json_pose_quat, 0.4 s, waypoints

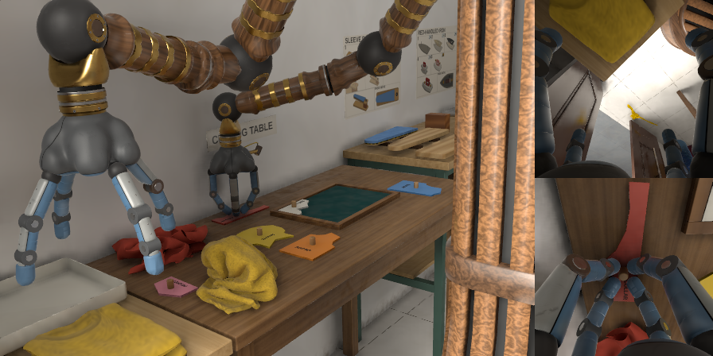R 728 -154 27, 0 0 -100, -71 70 0, 21, tips 0 -21 179, 20 0 179, 0 19 179, -20 0 179. L 302 516 241, 0 0 -100, 0 -100 0, 195, tips 0 110 179, 110 0 179, 0 -110 179, -110 0 179. Base. Camera -351 898 514, 65 -72 -26, -75 -66 -6
{"right": {"position": [0.728, -0.154, 0.027], "rotation": [0.000, 0.385, -0.923, 0.001], "gripper": 0.021, "thumb": [0.000, -0.021, 0.179], "index": [0.020, 0.000, 0.179], "middle": [0.000, 0.019, 0.179], "ring": [-0.020, 0.000, 0.179]}, "left": {"position": [0.302, 0.516, 0.241], "rotation": [0.001, -1.000, 0.000, 0.001], "gripper": 0.195, "thumb": [0.000, 0.110, 0.179], "index": [0.110, 0.000, 0.179], "middle": [0.000, -0.110, 0.179], "ring": [-0.110, 0.000, 0.179]}, "base": [0.000, 0.000, 0.000]}

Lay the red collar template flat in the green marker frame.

{"right": {"gripper": 0.000, "thumb": [0.000, -0.013, 0.178], "index": [0.012, 0.000, 0.178], "middle": [0.000, 0.012, 0.178], "ring": [-0.011, 0.000, 0.179]}, "left": {"rotation": [0.002, -1.000, 0.000, 0.001]}}
